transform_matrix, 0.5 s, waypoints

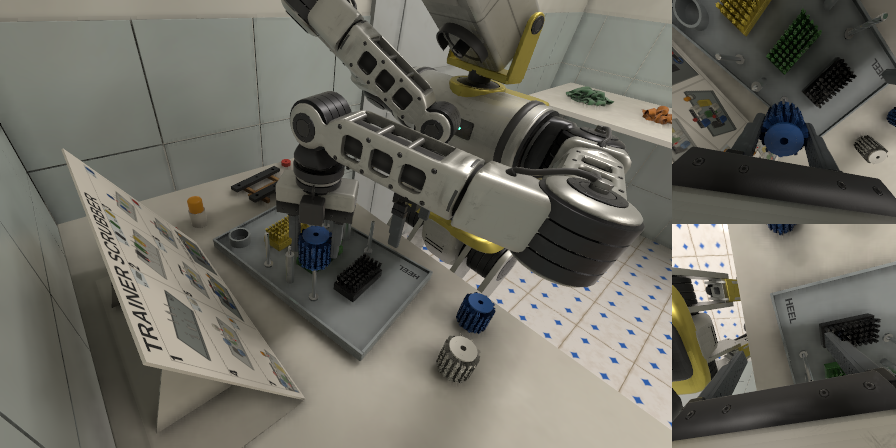R 209 50 111, 0 0 -100, 98 22 0, 109. L 424 29 147, 0 0 -100, -68 73 0, 53. Base. Camera 664 355 511, -51 -60 -61, -79 61 7
right matrix: -0.219 0.976 0.001 0.209 0.976 0.219 -0.002 0.050 -0.003 0.000 -1.000 0.111; gripper: 0.109
left matrix: -0.733 -0.680 -0.002 0.424 -0.680 0.733 -0.003 0.029 0.004 -0.001 -1.000 0.147; gripper: 0.053
base: 0.000 0.000 0.000

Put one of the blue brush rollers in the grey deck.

right matrix: -0.219 0.976 0.000 0.209 0.976 0.219 -0.002 0.050 -0.002 0.000 -1.000 0.111
left matrix: -0.732 -0.681 -0.002 0.423 -0.681 0.732 -0.004 0.029 0.004 -0.002 -1.000 0.109; gripper: 0.043
